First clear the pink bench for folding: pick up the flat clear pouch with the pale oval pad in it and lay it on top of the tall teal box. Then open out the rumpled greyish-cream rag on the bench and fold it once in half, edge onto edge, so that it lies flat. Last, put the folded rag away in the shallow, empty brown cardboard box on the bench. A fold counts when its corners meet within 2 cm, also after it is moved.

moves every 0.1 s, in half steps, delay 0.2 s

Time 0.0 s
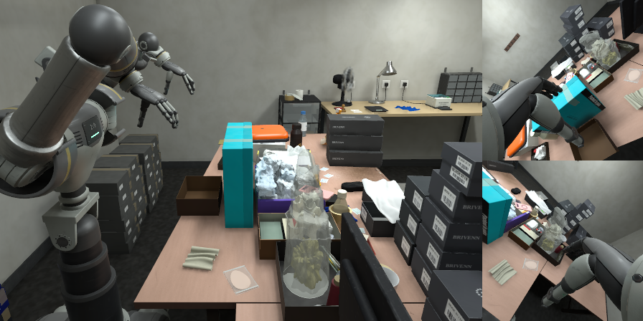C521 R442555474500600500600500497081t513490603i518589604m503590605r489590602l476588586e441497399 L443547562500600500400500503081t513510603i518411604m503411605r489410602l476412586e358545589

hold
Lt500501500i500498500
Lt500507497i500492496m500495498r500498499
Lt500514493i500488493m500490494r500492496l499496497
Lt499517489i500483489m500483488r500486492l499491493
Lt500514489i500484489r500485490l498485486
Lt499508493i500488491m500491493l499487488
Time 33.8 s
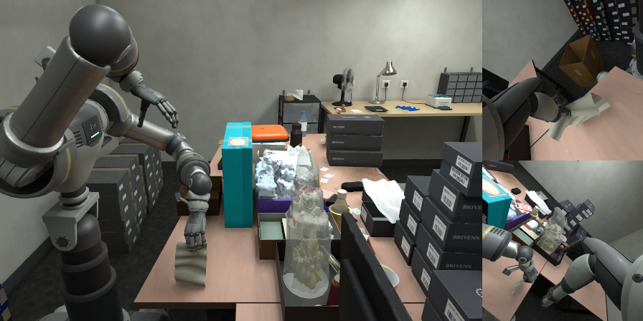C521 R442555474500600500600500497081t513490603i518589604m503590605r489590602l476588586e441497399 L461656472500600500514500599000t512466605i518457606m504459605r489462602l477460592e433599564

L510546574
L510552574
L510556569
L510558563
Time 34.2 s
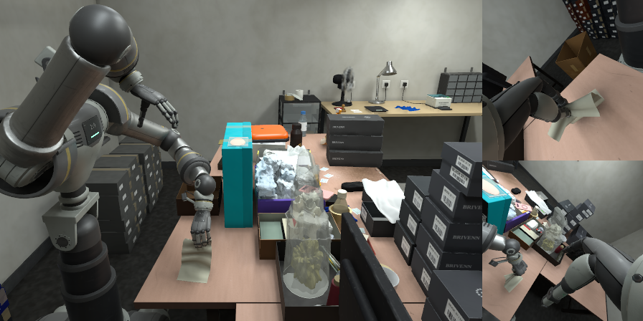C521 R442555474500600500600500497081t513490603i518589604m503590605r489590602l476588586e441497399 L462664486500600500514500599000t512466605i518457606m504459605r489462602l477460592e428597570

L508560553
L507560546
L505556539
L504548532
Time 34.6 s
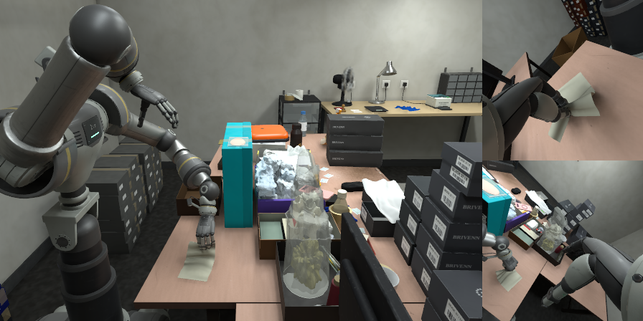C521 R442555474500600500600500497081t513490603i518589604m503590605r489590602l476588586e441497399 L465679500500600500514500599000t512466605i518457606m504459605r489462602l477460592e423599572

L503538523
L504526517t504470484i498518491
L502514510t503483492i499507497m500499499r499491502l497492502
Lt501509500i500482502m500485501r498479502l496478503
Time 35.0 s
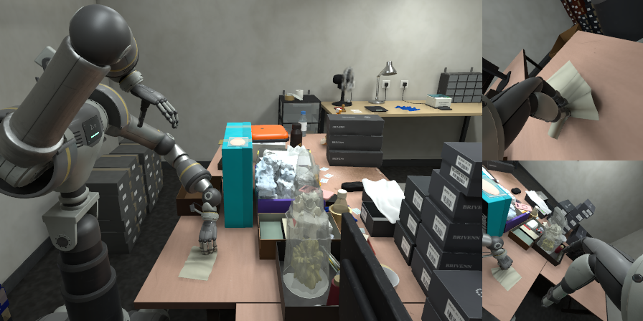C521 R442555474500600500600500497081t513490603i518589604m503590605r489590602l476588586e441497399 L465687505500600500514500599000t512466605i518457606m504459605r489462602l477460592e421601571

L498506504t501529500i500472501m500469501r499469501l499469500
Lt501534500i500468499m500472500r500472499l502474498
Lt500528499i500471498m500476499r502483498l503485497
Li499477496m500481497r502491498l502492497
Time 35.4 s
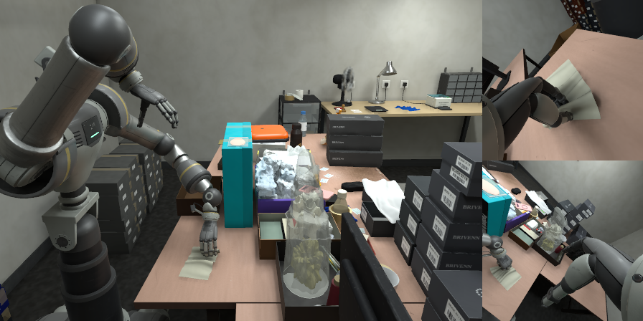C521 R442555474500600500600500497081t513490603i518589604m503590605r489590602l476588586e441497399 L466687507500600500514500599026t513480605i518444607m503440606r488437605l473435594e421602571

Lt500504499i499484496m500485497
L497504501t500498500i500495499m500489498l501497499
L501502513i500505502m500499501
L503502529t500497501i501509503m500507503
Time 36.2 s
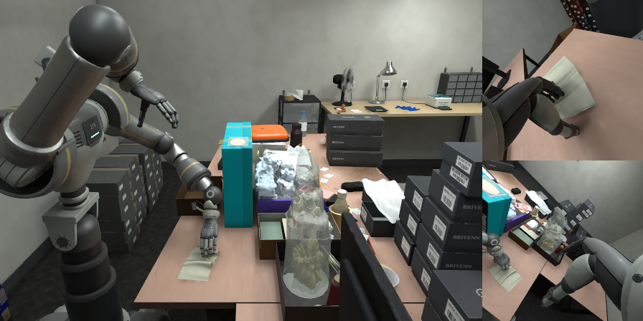C521 R442555474500600500600500497081t513490603i518589604m503590605r489590602l476588586e441497399 L466687513500600500514500599061t513497605i518424605m503423605r490424602l477423591e420600573

L492454457m500501500
L492468438t500501499i500501500m500502500r500501500l500502501
L493482439t500497499i500505500m500505500r500505500l500505501
L495490455t500494500i500508500m500508500r500508500l500508501
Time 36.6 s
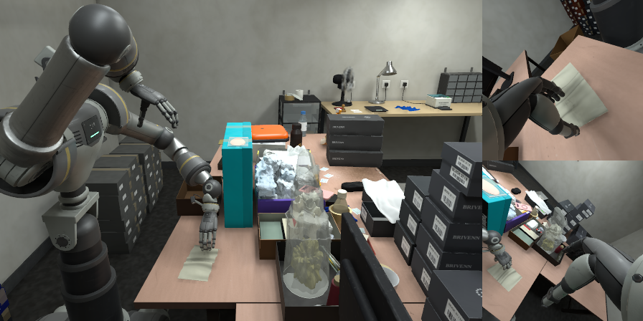C521 R442555474500600500600500497081t513490603i518589604m503590605r489590602l476588586e441497399 L465679508500600500514500599059t513497605i518425605m503425605r490424602l477423591e420596575

L497494477t500491500i500510500m500510500r500510500l500510500
L497498492t500489500i500510500m500505500r500511500l500509500
Lt500490500i500505500m500505500r500505500l500503500
Lt500497500i500504500m500504500r500504500l500503500
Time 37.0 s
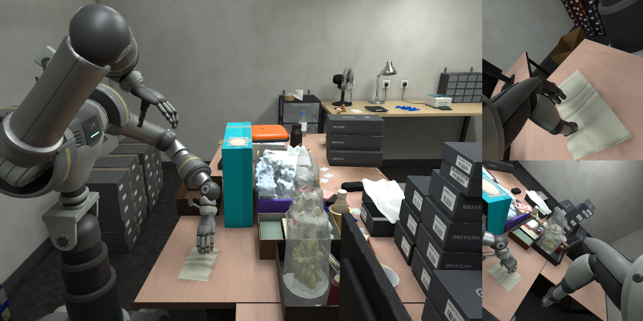C521 R442555474500600500600500497081t513490603i518589604m503590605r489590602l476588586e441497399 L465677500500600500514500599043t513490605i518434605m503434605r490433602l477433592e423598573

Lt500497500
L498502499t500495499i500505499r500503500l500503500
L492506488500506500500t500498500i500502500m500502500l500501500
L484512476500510500500t500495499i500503499l500501500
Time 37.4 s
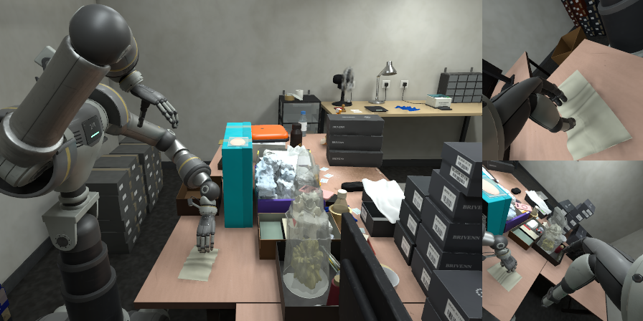C521 R442555474500600500600500497081t513490603i518589604m503590605r489590602l476588586e441497399 L464677500500600500514500599030t513482604i518440605m503439605r490439602l477437592e423598573

L484518476500508500500t501487497i500507499m500505499
L489526485500506500500t500499500i500501500m500501500
L494530493t500504501i500497501m500499500
L499532497
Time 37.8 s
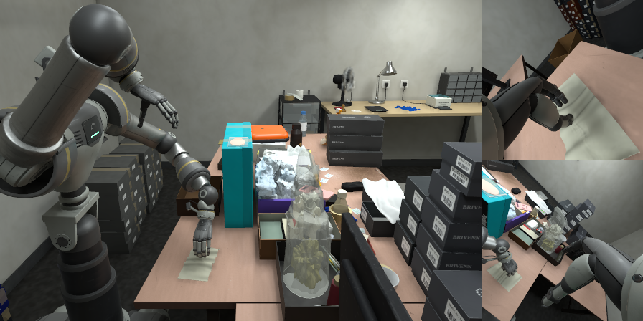C521 R442555474500600500600500497081t513490603i518589604m503590605r489590602l476588586e441497399 L462680496500600500519500598018t513474603i518445604m503442605r490440602l477438592e423600570

L500530500
L500528500
L500516500
hold
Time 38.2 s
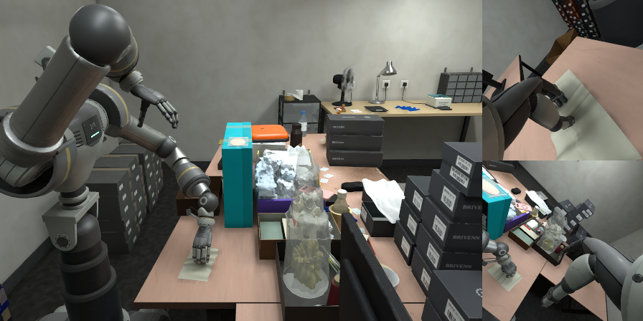C521 R442555474500600500600500497081t513490603i518589604m503590605r489590602l476588586e441497399 L461687495500600500520500598027t513481604i518441605m503440605r490440602l477438592e423604567

Lt500496500i500503500m500503500r499504500l500503500
Lt500495500i500505500m500504500r499505500l500504500
Lm500504500r500505500l500504500
Lt500495500i500505500m500504500r500506500l500505500
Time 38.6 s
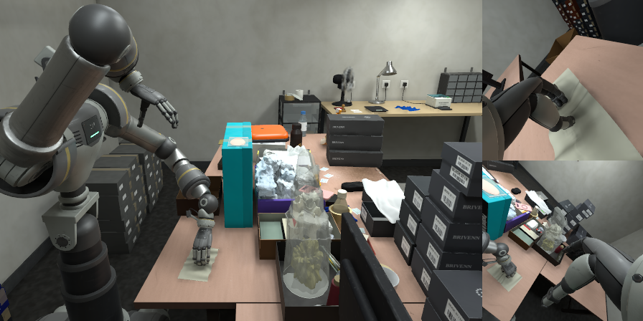C521 R442555474500600500600500497081t513490603i518589604m503590605r489590602l476588586e441497399 L461687495500600500520500598026t513480604i518442605m503442605r489442602l477440592e423604567

Li500505500m500504500r500506500l500505500
Lt500496500i500505500m500504500r500506500l500505500
Lt500495500i500505500m500504500r500506500l500505500
L499506502t500495500i500505500m500504500r500506500l500505500
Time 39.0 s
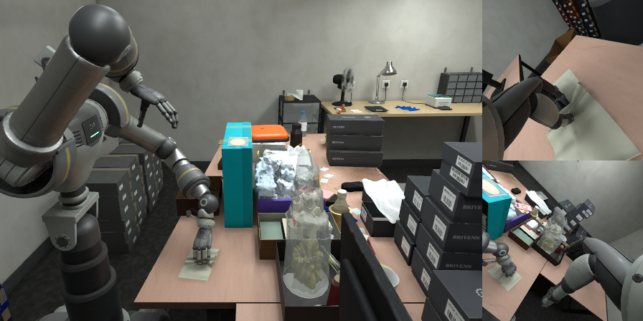C521 R442555474500600500600500497081t513490603i518589604m503590605r489590602l476588586e441497399 L461687495500600500520500598015t513476605i518448605m504447605r489450602l477446592e424604567

Lt500495500i500505500m500504500r500506500l500506500
Lt500494500i500506500m500504500r500506500l500506500
Lt500494500i500506500m500504501r500506499l500506500
Lt500493499i500506499m500505500r500505499l500506500
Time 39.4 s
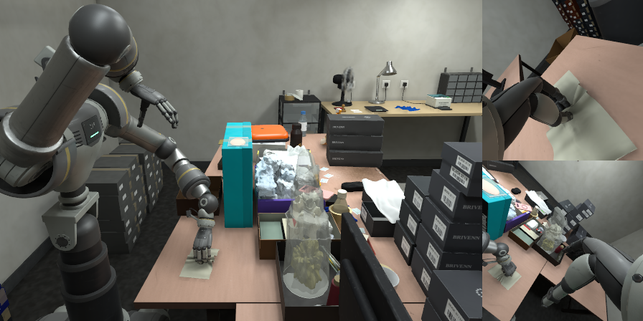C521 R442555474500600500600500497081t513490603i518589604m503590605r489590602l476588586e441497399 L461687495500600500520500598006t513472605i518454606m504452605r489457603l477453592e424604567

Lt500493499i500506498m500505500l500506500
Lt500492499m500506499
Lt500497499m500505500
Lt500491497i499504499m500502499
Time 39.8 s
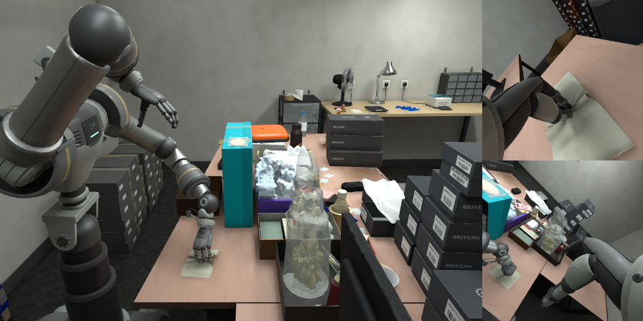C521 R442555474500600500600500497081t513490603i518589604m503590605r489590602l476588586e441497399 L461687495500600500520500598000t513469606i519457606m503458606r489462602l477460592e424604567

Lt502479492i498510496m500504497
Lt503469485i498515493m501506495
Lt504466483i498517492m501508496
hold
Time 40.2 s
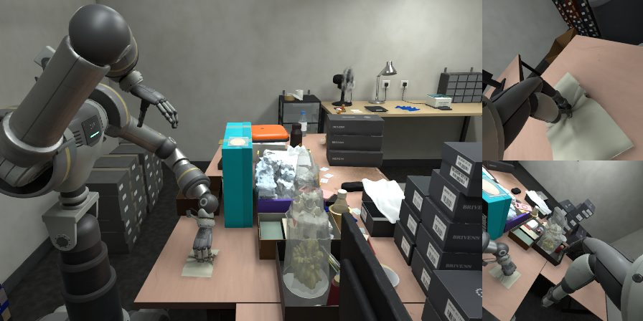C521 R442555474500600500600500497081t513490603i518589604m503590605r489590602l476588586e441497399 L461687495500600500520500598000t513469605i518458606m503459605r489462602l477461592e424604567

hold
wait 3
L499484502e505488509
L498460504e505476519
L503438508e502466527
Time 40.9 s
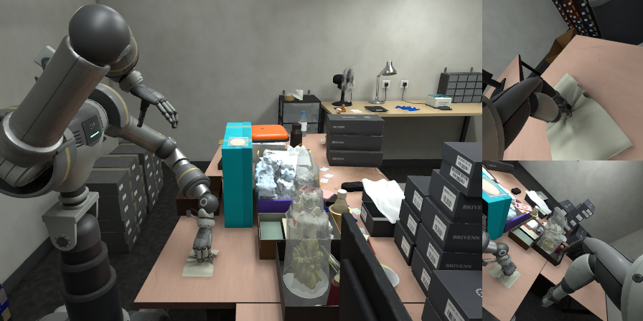C521 R442555474500600500600500497081t513490603i518589604m503590605r489590602l476588586e441497399 L461687495500600500520500598000t512468605i517457606m504459605r489462602l477461592e424603568

L505426515
L512424529500496500500
L516434544500492500500
L515452546499492502500
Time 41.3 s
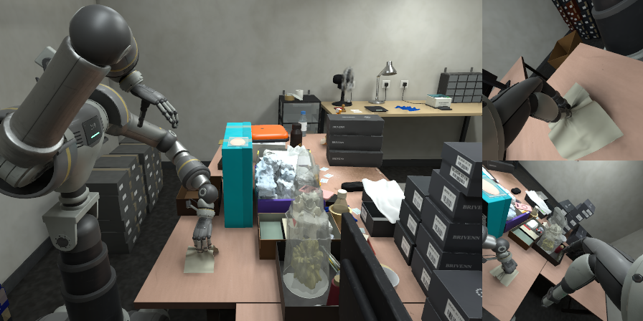C521 R442554474500600500600500497081t513490603i518589604m503590605r489590602l476588586e441497399 L462675497500600500520500598000t512468605i517457606m504459605r489462602l477461592e424597572

L515468537499494502500
L509484521500496500500
hold
hold
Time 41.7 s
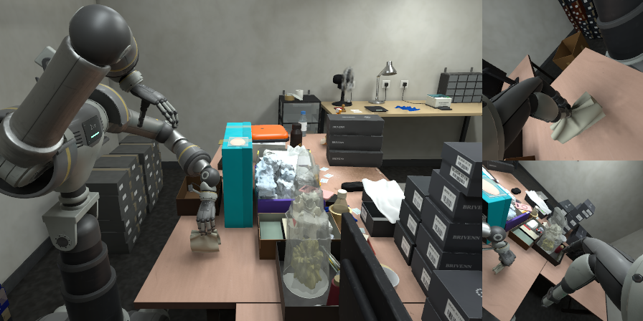C521 R442555474500600500600500497081t513490603i518589604m503590605r489590602l476588586e441497399 L465664506500600500515500599000t512468605i517457606m504459605r489462602l477461592e421590579

hold
hold
hold
hold
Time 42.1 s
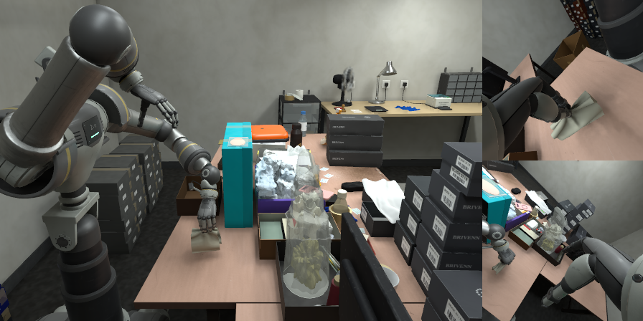C521 R442555474500600500600500497081t513490603i518589604m503590605r489590602l476588586e441497399 L465664507500600500514500599000t512468605i517457606m504459605r489462602l477461592e420589579

hold
hold
hold
hold
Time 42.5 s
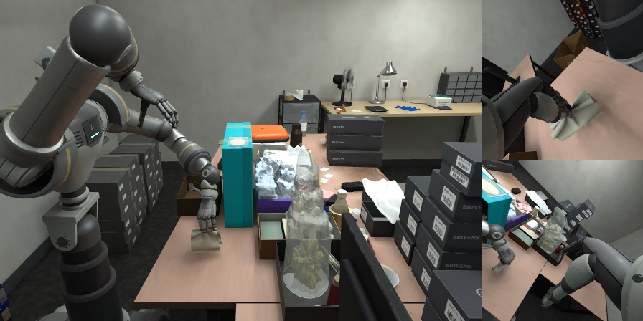C521 R442555474500600500600500497081t513490603i518589604m503590605r489590602l476588586e441497399 L465664507500600500514500599000t512468605i517457606m504459605r489462602l477461592e420589579

hold
hold
hold
hold
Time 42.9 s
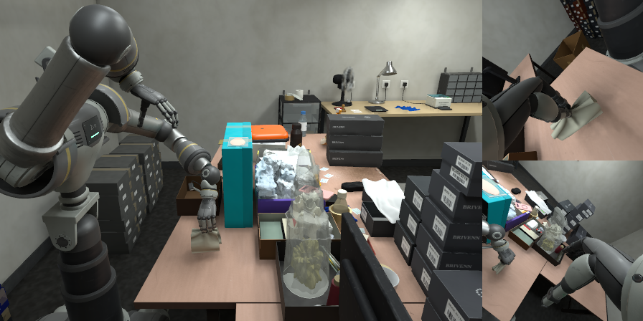C521 R442555474500600500600500497081t513490603i518589604m503590605r489590602l476588586e441497399 L465664507500600500514500599000t512468605i517457606m504459605r489462602l477461592e420589579

hold
L499518491
L498536480
L495544465
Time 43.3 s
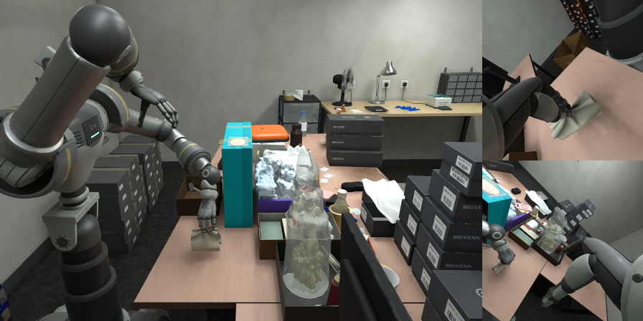C521 R442555474500600500600500497081t513490603i518589604m503590605r489590602l476588586e441497399 L465664507500600500514500599000t512468605i517457606m504459605r489462602l477461592e420589579

L495544455
L491538444
L491528440
L491520435
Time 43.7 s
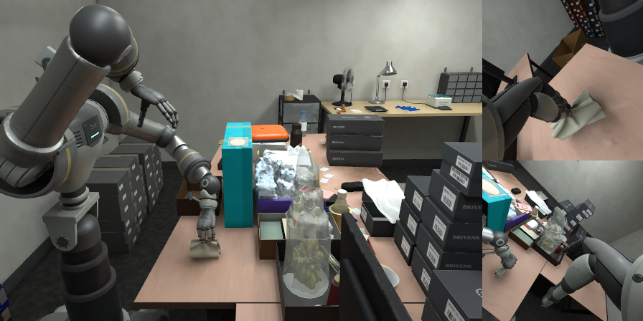C521 R442555474500600500600500497081t513490603i518589604m503590605r489590602l476588586e441497399 L465672500500600500514500599000t512468605i517457606m504459605r489462602l477461592e423596574

L491518435e524524464
L492522438
L494526443
L492532453
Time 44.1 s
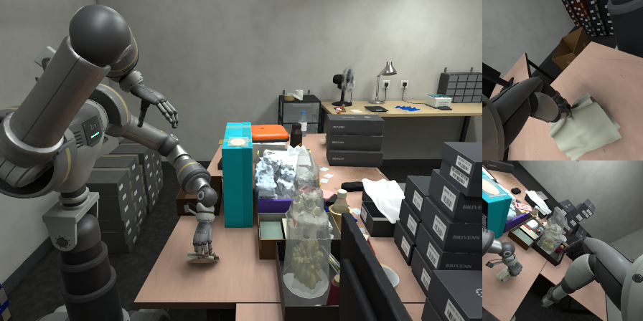C521 R442555474500600500600500497081t513490603i518589604m503590605r489590602l476588586e441497399 L462677486500600500514500599000t512468605i517457606m504459605r489462602l477461592e427602567

L496532464
L498528475
L496522483m500507496l500499500
L497514492t503477489i499510495m499502497r500495501l498495500
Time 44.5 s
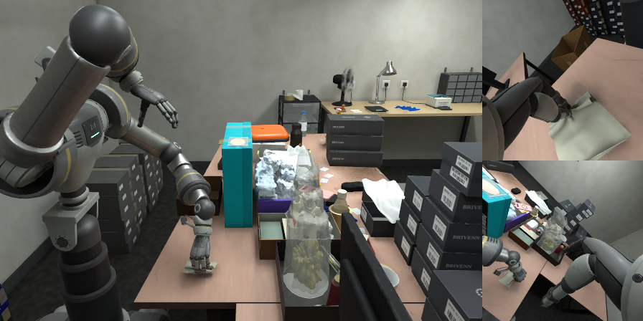C521 R442555474500600500600500497081t513490603i518589604m503590605r489590602l476588586e441497399 L461684475500600500514500599000t512468605i517457606m504459605r489462602l477461592e430609557

Lt501496497i500496500m499491500r500487502l498486501
Lt500510499i501486500m499485500r500483500l499483501
Lt500514500i501486499m500485501r500489500l501484500
Li501488499m500489501r501492499l501492499
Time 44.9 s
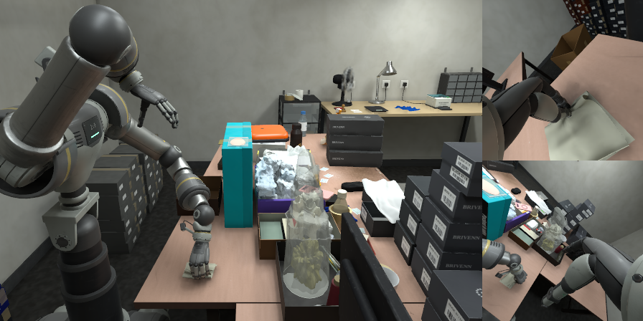C521 R442555474500600500600500497081t513490603i518589604m503590605r489590602l476588586e441497399 L461687474500600500514500599000t513466604i517454606m504455604r489454603l475452593e430610556

Lt500506500i500495499m500496500r500495500l501496499
Lt500502500i500499500
L500498500r500498500
L500486500
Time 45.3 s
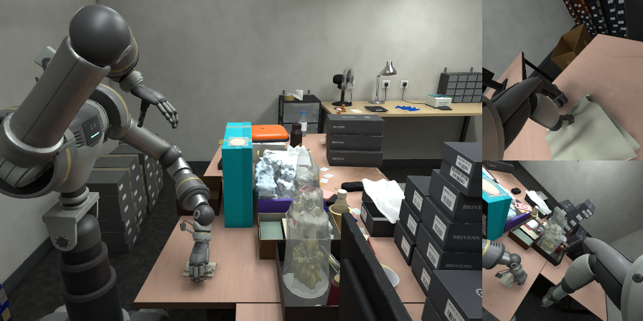C521 R442555474500600500600500497081t513490603i518589604m503590605r489590602l476588586e441497399 L461687474500600500514500599025t512479604i518441605m504442605r490444602l476441592e430610556

L501474498i500501500
L501470498t500499500
L500472500
L500482500
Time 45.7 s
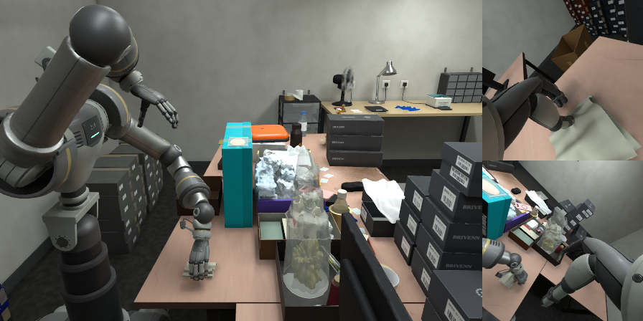C521 R442555474500600500600500497081t513490603i518589604m503590605r489590602l476588586e441497399 L461683474500600500514500599025t512480604i518442605m504442605r490442602l477440592e430608558

hold
hold
hold
L501514503500498500500
L502530505500494500500
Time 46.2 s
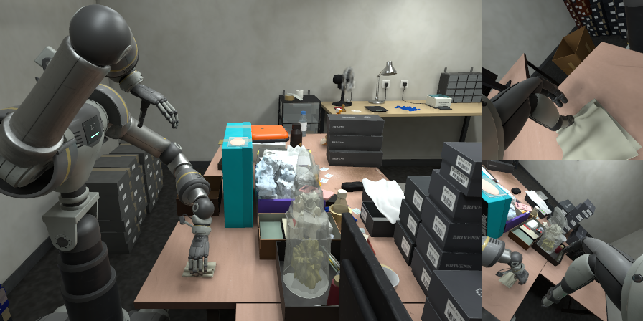C521 R442555474500600500600500497081t513490603i518589604m503590605r489590602l476588586e441497399 L461680474500600500514500599024t513479604i518442605m504442605r490442602l477440592e430607559

L500536504500494500500
L500530506500496500500t500499500m500501500r500502500l500502500
L500518504t500495500i500504500m500504500r500505500l500505500
L500506504500498500500r500505500
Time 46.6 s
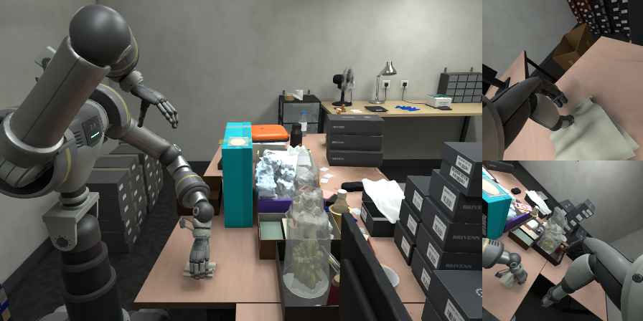C521 R442555474500600500600500497081t513490603i518589604m503590605r489590602l476588586e441497399 L461686475500600500511500599024t513479604i518442605m504442605r490442602l477440592e429610557

L500504506i500504500m500504500r500505500l500505500
L500504506t500496500i500504500m500504500r500505500l500506500
L500504506t500496500i500504500m500504500r500505500l500506500
L500504506t500496500i500504500m500505500r500505500l500506500
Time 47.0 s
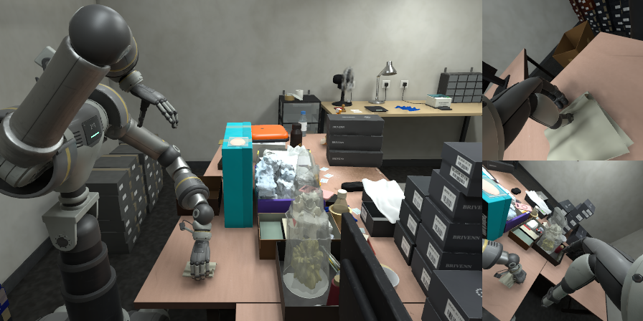C521 R442555474500600500600500497081t513490603i518589604m503590605r489590602l476588586e441497399 L461687476500600500509500600015t513474604i518446605m504447605r490448602l477446592e428610558

L500504506t500496500i500504500m500505500r500505500l500506500
Lt500496500i500504500m500505500r500505500l500506500
L498504504t499496500i500504500m500505500r500506500l500506500
Lt499496500i500505500m500505500r500506500l500506499
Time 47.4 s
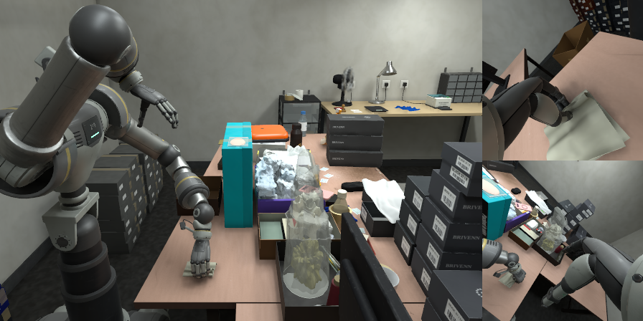C521 R442555474500600500600500497081t513490603i518589604m503590605r489590602l476588586e441497399 L461687477500600500509500600007t513470604i518451605m504451605r490453602l477452592e428609558

Lt499495500i500505500m500505500r500506500
Lt500495500i500505500m500505500
Lt500499499i500506498m500506499
Lt500497499i500506498m500504499
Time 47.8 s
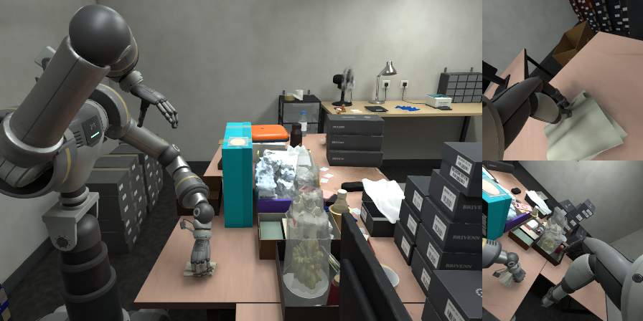C521 R442555474500600500600500497081t513490603i518589604m503590605r489590602l476588586e441497399 L461687477500600500509500600000t513468605i518455606m504457606r489461603l477460591e428609559

L499502502t501484495i499508497m500504497
L499482508t502473489i498513495m500506496
L501456513t504466483i497518492m501509494
L503430519
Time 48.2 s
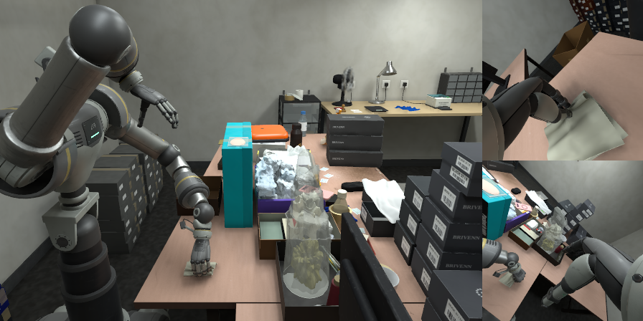C521 R442555474500600500600500497081t513490603i518589604m503590605r489590602l476588586e441497399 L461686477500600500509500600000t513468605i518456606m503458606r489462603l477460591e428609559

L501418524m502509495e503452540
L500416535t503468483
L499422548500498500500
L496436570500494500500
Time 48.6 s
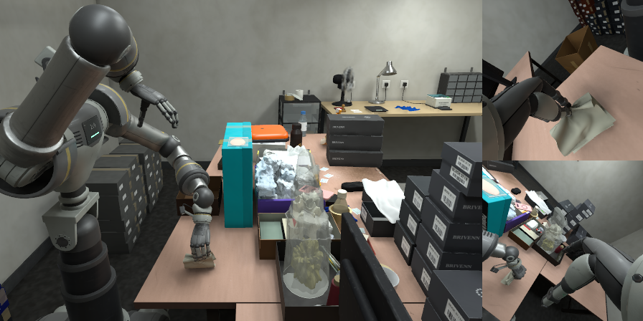C521 R442554474500600500600500497081t513490603i518589604m503590605r489590602l476588586e441497399 L462669483500600500509500600000t514466605i519455606m502461605r489462603l477460591e428599568

L495448589499488502500t503467483i497520491
L492460601499486502500
L491468605500486500500i497520491
L492470607500486500500m502508496
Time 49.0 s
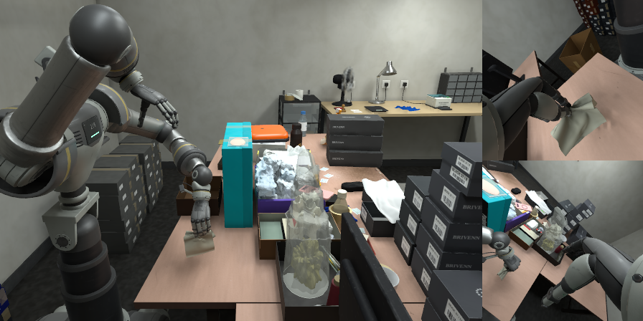C521 R442555474500600500600500497081t513490603i518589604m503590605r489590602l476588586e441497399 L460657501500600500502500600000t513466605i518455606m502460605r489462603l477460591e418587581

L493470608500488500500
L493472608500488500500
L493472608500486500500m501510495
L491470609502486501500
